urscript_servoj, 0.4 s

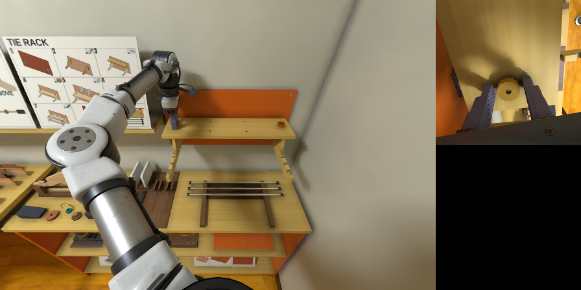R joints -50 108 87 65 -104 -100 -113, 835 170 371, 0 2 -100, -100 -10 0, 38. Torso joints 684. Base. Head 0 39. Camera 256 0 730, 78 0 -63, 0 -100 0
servoj([-0.8687, 1.8874, 1.5195, 1.1390, -1.8217, -1.7503, -1.9665])
rq_move(167)
set_torso([0.684])
set_base([0.000, 0.000, 0.0000])
set_head([0.0002, 0.6822])

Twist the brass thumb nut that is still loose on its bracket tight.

servoj([-0.8724, 1.8869, 1.5161, 1.1454, -1.8185, -1.7474, -2.2700])
rq_move(213)
